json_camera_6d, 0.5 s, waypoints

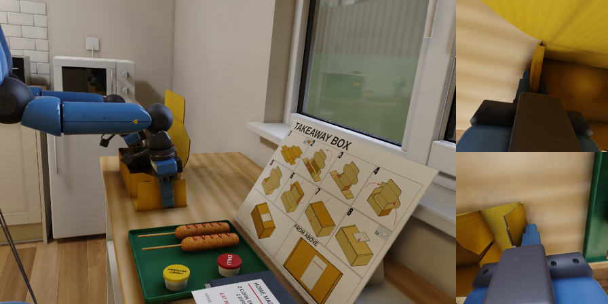R -159 130 971, 6 95 31, 37 26 -89, 0. L -292 36 1289, 36 84 41, 37 27 -89, 14. Base. Camera 417, 7 -96 -26
{"right": {"position": [-0.159, 0.130, 0.971], "rotation": [0.926, -0.168, 0.340, 0.374, 0.262, -0.890], "gripper": 0.000}, "left": {"position": [-0.292, 0.036, 1.289], "rotation": [0.856, -0.470, 0.215, 0.372, 0.269, -0.889], "gripper": 0.014}, "base": [0.000, 0.000, 0.000]}

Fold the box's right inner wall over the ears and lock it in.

{"right": {"position": [-0.161, 0.118, 0.975], "rotation": [0.926, -0.170, 0.338, 0.373, 0.263, -0.890], "gripper": 0.000}, "left": {"position": [-0.295, 0.048, 1.292], "rotation": [0.855, -0.478, 0.203, 0.362, 0.269, -0.893], "gripper": 0.009}, "base": [0.000, 0.000, -0.001]}
